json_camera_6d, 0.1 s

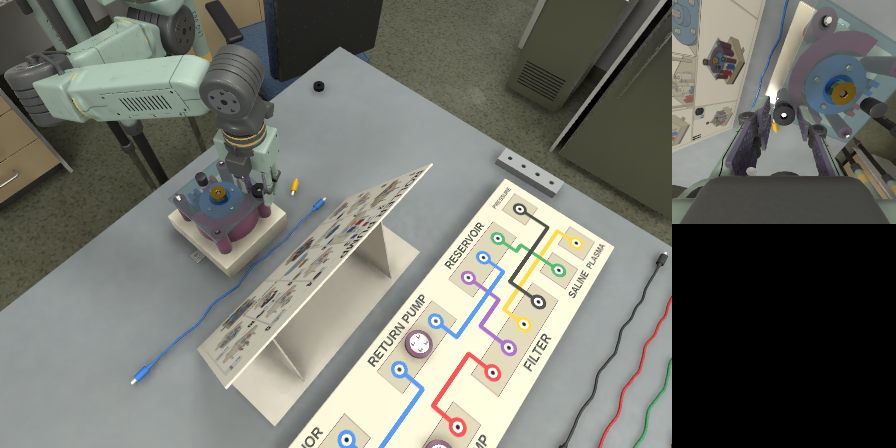R -139 -65 761, -3 47 88, -95 -28 12, 34. Base. Camera 783, 3 -47 -88
{"arm": {"position": [-0.139, -0.065, 0.761], "rotation": [-0.299, 0.836, -0.460, -0.954, -0.276, 0.120], "gripper": 0.034}, "base": [0.000, 0.000, 0.000]}

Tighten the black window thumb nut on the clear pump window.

{"arm": {"position": [-0.139, -0.065, 0.761], "rotation": [0.175, 0.869, -0.463, -0.984, 0.142, -0.106], "gripper": 0.034}, "base": [0.000, 0.000, 0.000]}
